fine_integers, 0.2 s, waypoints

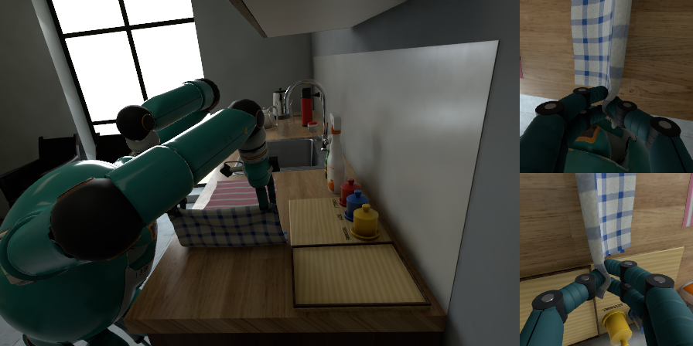R 511 -41 138, 8 30 -95, 1 95 30, 0, tips 0 -8 146, 12 4 146, -12 4 147. L 286 -43 140, 8 20 -98, 1 -98 -20, 0, tips 0 7 145, 12 -6 147, -12 -5 146. Base. Camera 570 -633 456, -11 92 -37, 99 7 -11
51139,-4146,13850,269,30244,4586,0,0,-835,14569,1152,420,14650,-1152,410,14672,28554,-4334,14038,-29334,-82,-1128,0,0,740,14502,1152,-641,14656,-1152,-541,14557,0,0,0

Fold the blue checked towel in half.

51078,-7654,10597,157,30676,4491,0,0,300,14074,1151,-405,14281,-1152,-406,14339,28422,-7872,10803,-29359,-91,-617,0,0,-277,14056,1151,210,14290,-1151,101,14268,5,-5,0
